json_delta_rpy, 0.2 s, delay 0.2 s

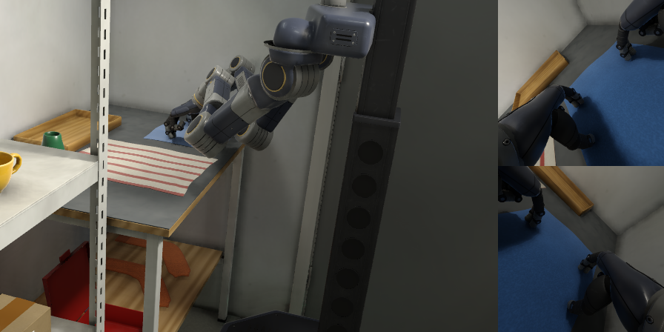R 458 -385 15, 2 0 -100, 99 14 2, 66, tips 15 6 124, 24 87 126, 6 87 125, -10 40 66, -22 39 59. L 459 -204 15, 1 0 -100, -99 17 -1, 66, tips 15 -6 124, 24 -87 126, 6 -87 125, -10 -40 66, -21 -39 60. Base. Camera -117 1441 569, 20 -92 -34, -96 -25 10

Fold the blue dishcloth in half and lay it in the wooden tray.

{"right": {"position": {"x": 0.4, "y": -0.1, "z": -0.2}, "grip": 0.68}, "left": {"position": {"x": 0.3, "y": 0.2, "z": -0.1}}}
